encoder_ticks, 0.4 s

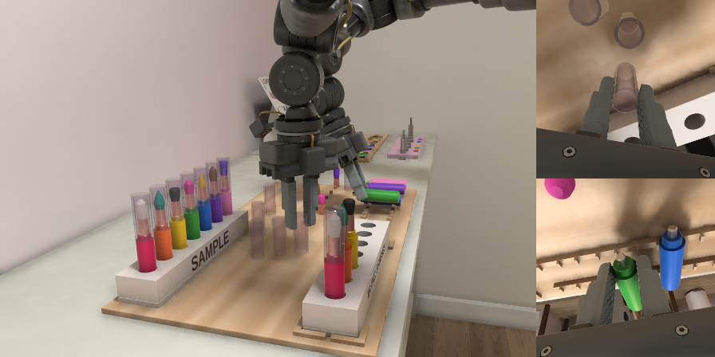R joints 91 38 -120 101 -69 19 -20, 412 -292 55, -39 8 -92, -16 -99 -2, 22. L joints 97 -10 -121 79 -60 13 131, 507 -36 83, 0 0 -100, -77 -64 0, 23. Torso joints 778. Base. Camera 424 650 315, 18 -95 -24, -98 -18 -4
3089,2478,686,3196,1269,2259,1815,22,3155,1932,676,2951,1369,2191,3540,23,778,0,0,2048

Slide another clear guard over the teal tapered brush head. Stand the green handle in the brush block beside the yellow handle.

3135,2508,718,3351,1331,2150,1823,12,3276,2026,740,3122,1330,2230,3598,20,777,0,0,2048
